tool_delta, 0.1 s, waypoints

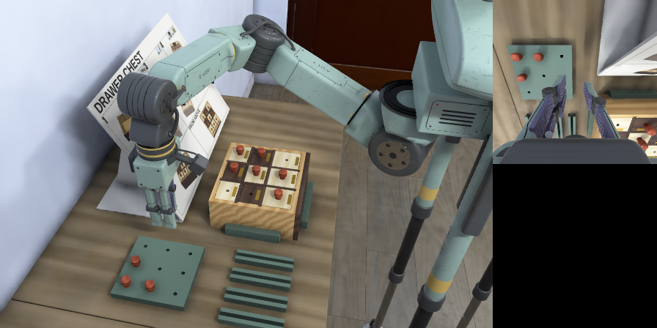R -146 627 598, 1 100 0, 21 0 98, 29. Base. Camera 720, 0 65 76, 100 0 0

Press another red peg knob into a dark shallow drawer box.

R535439519501500500500 B500500500
